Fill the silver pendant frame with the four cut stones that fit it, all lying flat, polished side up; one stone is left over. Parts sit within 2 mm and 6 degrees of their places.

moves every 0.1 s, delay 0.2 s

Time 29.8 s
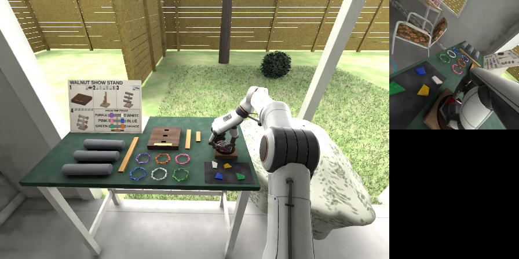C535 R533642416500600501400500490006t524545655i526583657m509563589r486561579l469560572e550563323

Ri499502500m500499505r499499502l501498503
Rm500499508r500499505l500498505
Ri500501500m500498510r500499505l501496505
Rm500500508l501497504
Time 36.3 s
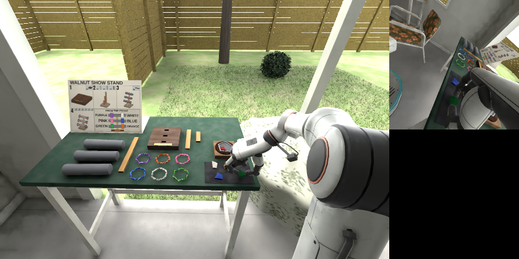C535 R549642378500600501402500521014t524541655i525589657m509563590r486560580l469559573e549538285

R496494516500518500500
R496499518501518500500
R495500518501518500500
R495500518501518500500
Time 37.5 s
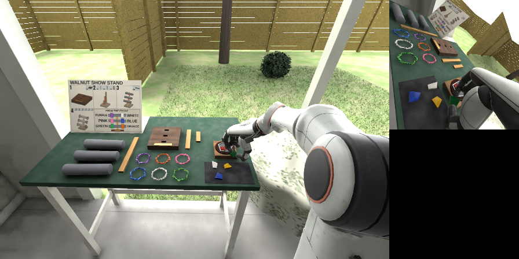C535 R544637401499600500450500586014t524541655i525589657m509564589r486560580l469559572e544536281

R495500518501518499500
R495500519502518499500
R496502517502518499500
R496503514501516499500
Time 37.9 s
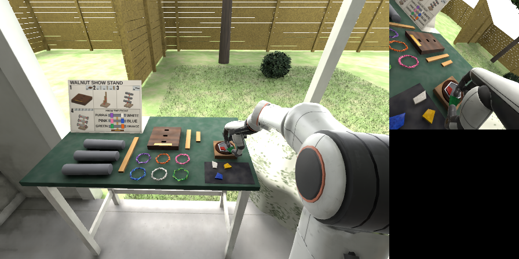C535 R542637409499600499475501597014t524541655i525589657m509564589r486560580l469559572e543537283

R497502510501513499500
R499501505501509498500
R500501501
hold
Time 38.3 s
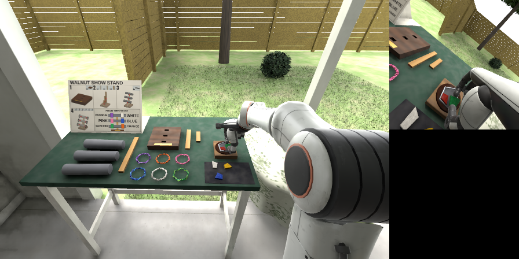C535 R541638415499600500497500600014t524541655i525589657m509564589r486560580l469559572e541538286

R500500499
hold
hold
hold
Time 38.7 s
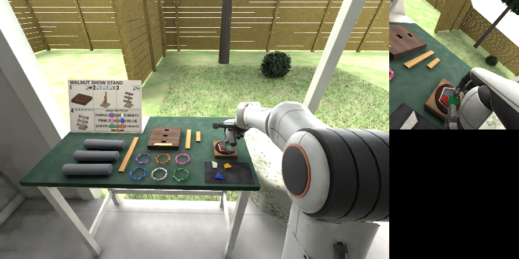C535 R541639415500600500499500600014t524541655i525589657m509564589r486560580l469559572e541538286

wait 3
R500500499
R501502499501501501500
R501504499501502501500
R500503499
R498502499
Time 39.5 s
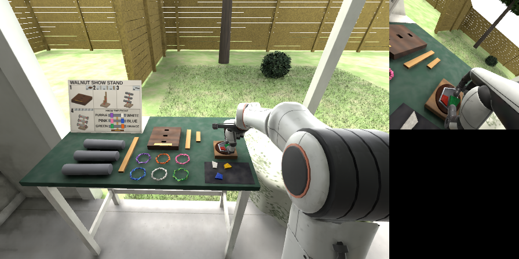C535 R541640415500600501500499600014t524541655i525589657m509564589r486560580l469559572e541538286

R499502499
R500502499
R500502499
R500502498
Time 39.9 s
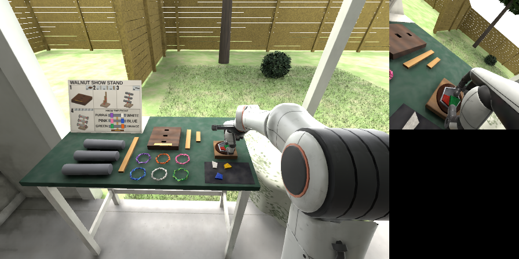C535 R541641416500600501501499600014t524541655i525589657m509564589r486560580l469559572e541538286

R501501497
hold
hold
R501499499t502509497i501492496r500501500
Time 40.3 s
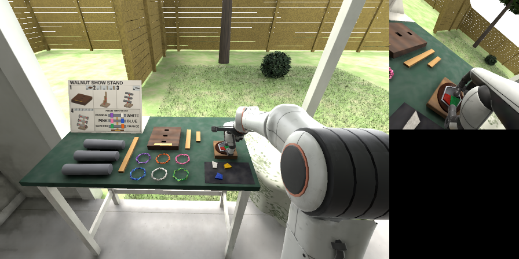C535 R541642415500600501501499600014t524541655i525589657m509564589r486560580l469559572e541538286

Rt501504499i501496499
Rt500499500i500501500r500499500
Rr500499500
Rt499498500i499502500
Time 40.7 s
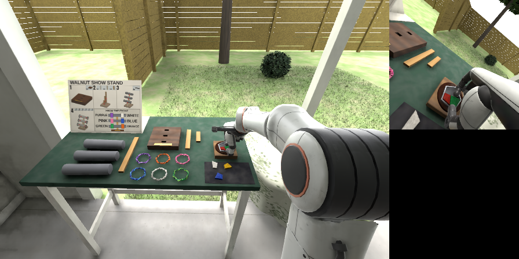C535 R541642415500600501501499600014t525541655i525589657m509564589r486561580l469559572e541538286

Ri499504500m500499503r500499502l500499502
Rt499500500m500499508r500498506l501497504
Rt500501500m500500510r500499505l501497508
Rm500500509r500499509l501499505
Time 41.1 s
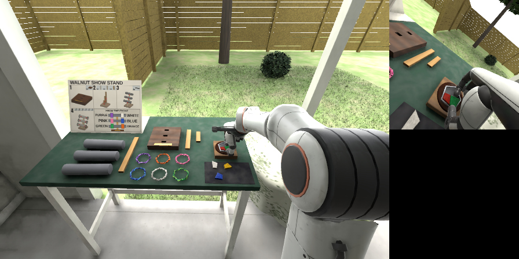C535 R541642415500600501501499600017t524539655i524593657m509562592r486559582l469558574e541538286

Rm500500508l500500503
Rm500499506r500499506l500500502
Rl500500502
Rr500500503l501500502
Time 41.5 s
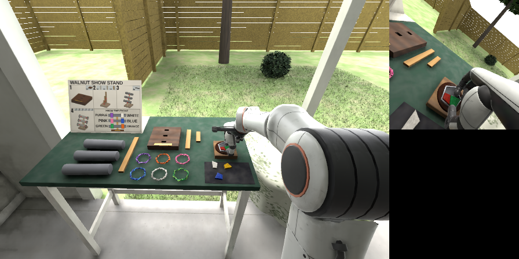C535 R541642415500600501501499600016t524540655i524593657m509562604r486557591l469557580e541538286

Rt500499500i500501500l501500502
R500497499t500498500i500502500l501500502
R500493499500501500500
R499491495502503500500l500499502
R498491490505506500500
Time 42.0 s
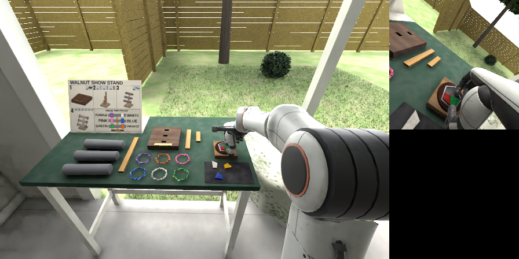C535 R541641415500600501501499600018t524539655i524595657m509562605r486557594l470556583e541538286

R496493483508507501500i500500499
R494497477509507501500
R493500473508507501500
R492500474506505502500
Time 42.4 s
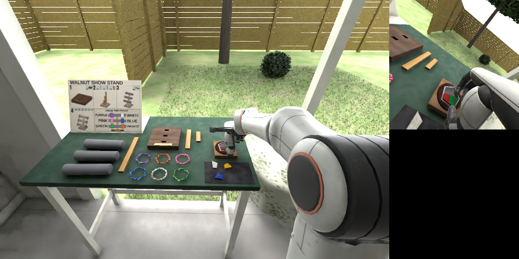C535 R539638410499600510510490599019t524538655i524595656m509562605r486557594l469555585e539535275

R493500476504504502500
R494501478503505501500
R493501477502505501500
R491503471498506501500
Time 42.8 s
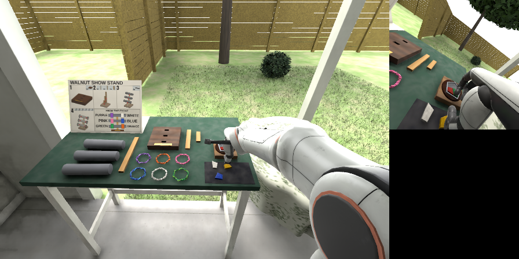C535 R536638400498598519518481597019t524538655i524595656m509562605r486557594l469555585e539533263

R488506464494508501500
R487509463490509500500
R488509465488509500500
R490508474488507500500
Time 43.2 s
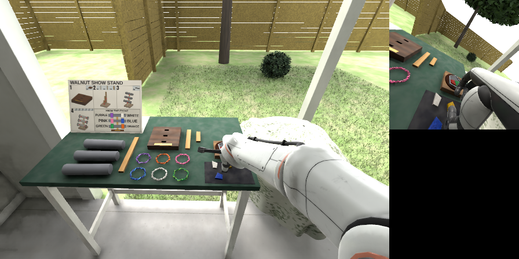C535 R532640387499599517528484595019t524538655i524595656m509562605r486557594l469555585e540533253

R493505483490505500500
R496504492493503500500
hold
R501500500498500500500
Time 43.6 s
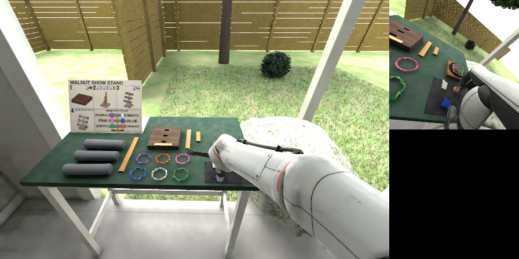C535 R528643377500600503537497593019t524538655i524595656m509562605r486557594l469555585e540533252

hold
hold
hold
hold
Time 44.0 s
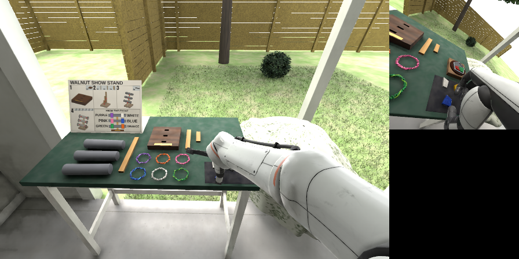C535 R528643376500600501538499593019t524538655i524595656m509562605r486557594l469555585e540533253

hold
R501500500
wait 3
R500503501
R500507502
R501511503
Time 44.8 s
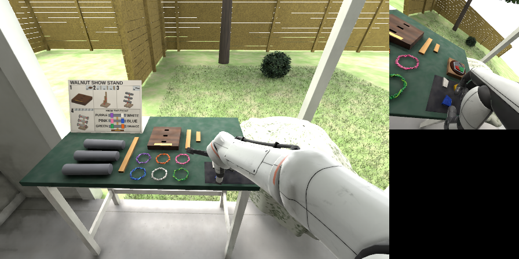C535 R528644377500600501538499593019t524538655i524595656m509562605r486557594l469555585e540533254

R501512503
R501510501500500501500
R500507500
R500504499
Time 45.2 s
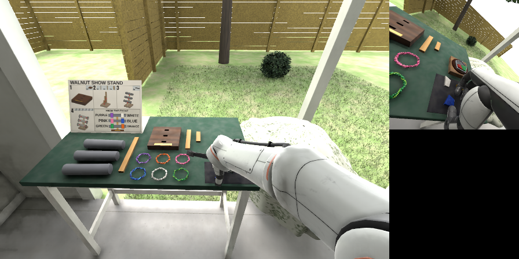C535 R528649378500600500538500593019t524538655i524595656m509562605r486557594l469555585e539533258

hold
hold
R501499500
R501499500
hold
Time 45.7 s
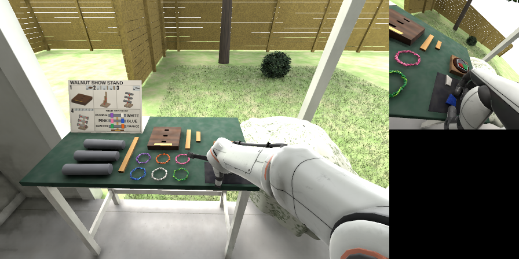C535 R528650378499600501538500593019t524538655i524595656m509562605r486557594l469555585e539533258

hold
Rt500505500i500496501
hold
Ri500495500
Rt500502500i501494500
Ri501494500
Rt500502500i501495500
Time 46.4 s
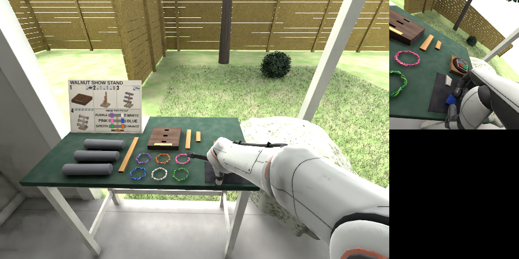C535 R528650378499600501538500593012t524543655i524591657m509562605r486557594l469555585e539533258

Rt500503500i500494500
Rt500500499i500494500
Rt500502498i500497498r500500499l501500499
Rt501506497i501495496m500500496r500500496l501501496
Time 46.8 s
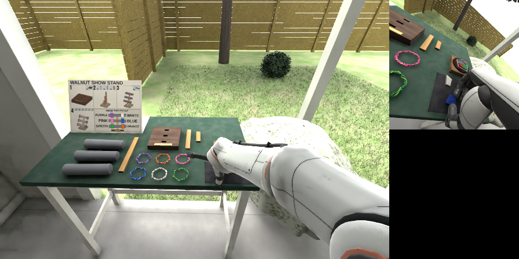C535 R528650378499600501538500593008t524544655i525585658m509562605r486557594l469555585e539533258

Rt501510496i501493495
Rm500500495r500500496l501501496
Rt501511496i502491496m500500495r500500496l501501496
R500496500r500500496
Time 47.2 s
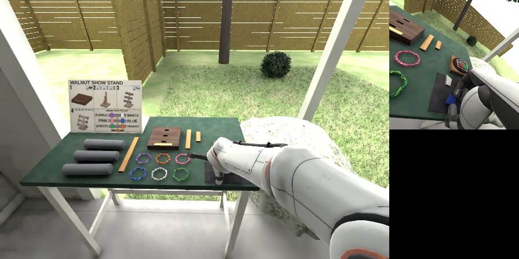C535 R528650378499600501538500593008t524543655i525584656m509562601r486557590l470556581e539533258

R500490500m500500496r500500496l500501497
R501482500500496500500m500500496r499501496l500501497
R501475500500491500500
R501474503500486500500t501510496m500500496r499501496l500501497
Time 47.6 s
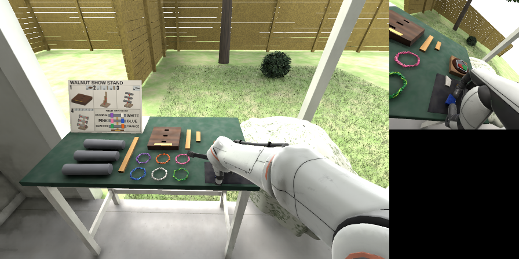C535 R528647378499600501537500593008t525544655i526585657m509562596r486557586l470558577e540533256

R501479507500483500500m500501496l500501497
R501487510500482500500
R502494511500483501500m500502498r500502498
R503498512500483501500
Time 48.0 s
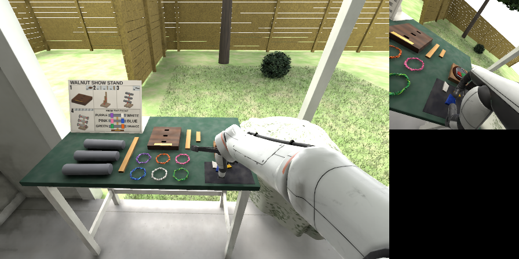C535 R528638380500600501516499599008t525544655i526585657m509563591r486558581l469559573e540533252

R503500513500483501500
R502500513500484501500m500500499r500502499
R502500513501484501500
R502500514501483501500
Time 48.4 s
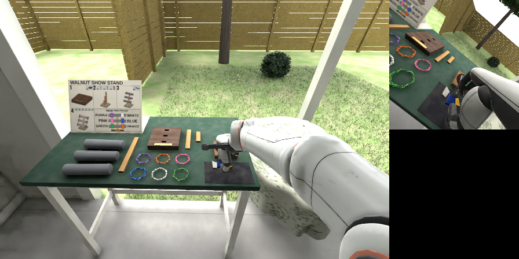C535 R529637385500600500490500599009t525544655i526585657m509564589r486560580l469559572e539533259

R502500514501481501500
R502500515500481501500
R502500514500482501500
R503500514500481501500
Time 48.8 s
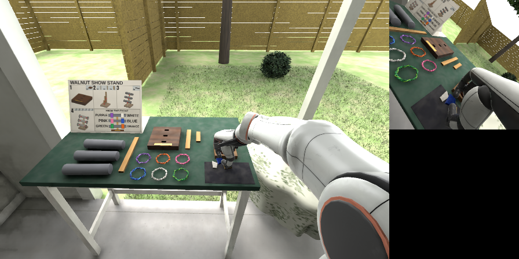C535 R530637392500600501463499593009t525544655i526585657m509564589r486561580l469559572e540534269

R502500514500481501500
R502500515500481501500
R502500514500481501500
R503500514500481501500
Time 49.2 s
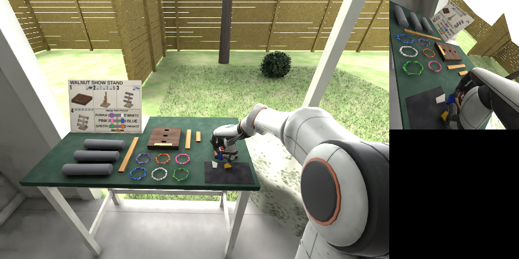C535 R530637398500600501438500579009t525544655i526585657m509564589r486561580l469559572e542536281

R503500514500482501500
R502500514500482501500
R502500513500481500500
R502500514500481500500
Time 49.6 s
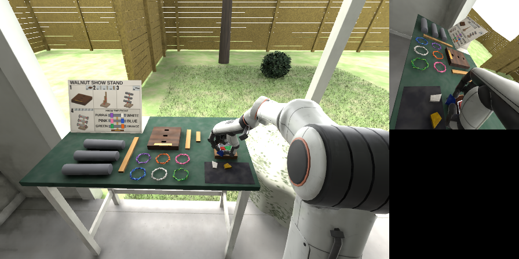C535 R531637405500600501418499558009t525544655i526585657m509564589r486561580l469559572e546541294

R502499514500482501500
R502499514500481501500
R502499514499481500500
R502500515499481500500
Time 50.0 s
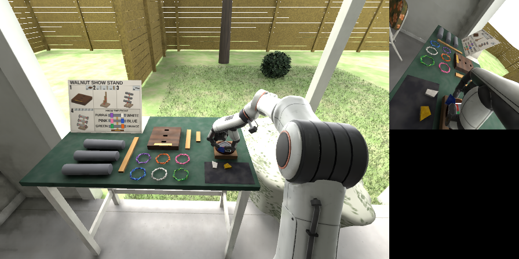C535 R532637411500600501405499532009t525544655i526585657m509564589r486561580l469559572e548549308

R502500514500482500500
R502501514500482500500
R501501514499481500500
R501503513499481500500
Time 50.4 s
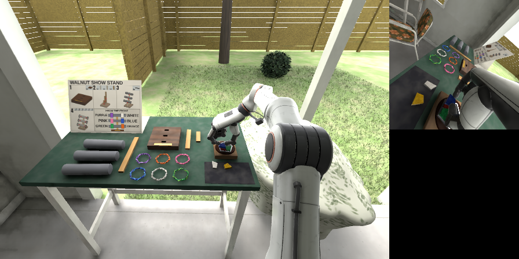C535 R533637417500600502400499503009t525544655i526585657m509564589r486561580l469559572e550562321

R501503510500484499500
R501503506500487499500
R500502502499492500500
R500502500
